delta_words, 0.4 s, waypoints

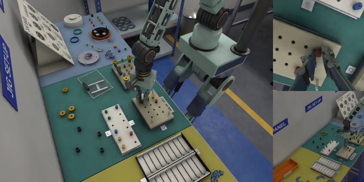R 29 700 533, 1 100 0, -90 1 43, 17. Base. Camera 756, 0 77 64, 100 0 0

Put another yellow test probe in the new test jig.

R left 1 up 14 near 1 tipaway 0 B500500500
